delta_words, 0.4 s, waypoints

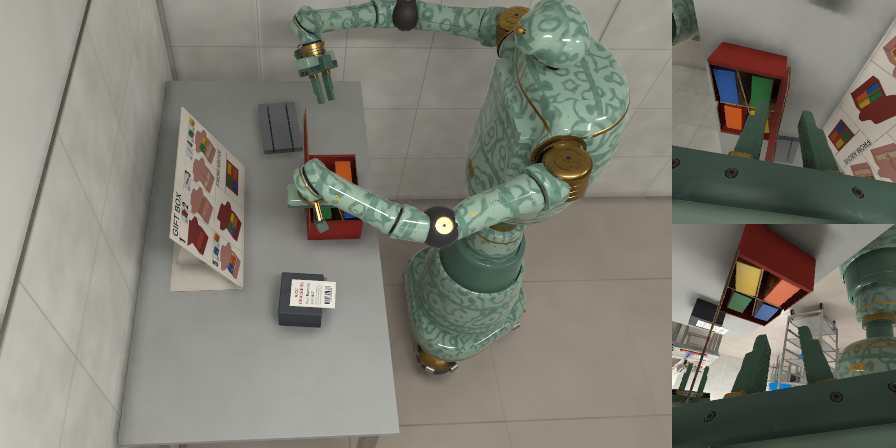R 41 1265 1295, 29 74 -61, 69 29 67, 30. L 7 1250 900, -1 94 33, -100 0 -5, 32. Base. Camera 2352, 5 83 56, 100 -5 0

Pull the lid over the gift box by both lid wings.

R left 35 down 5 away 4 tipaway 1 cw 23 tipright 11 L left 1 tipaway 1 ccw 1 close 3 B500500500
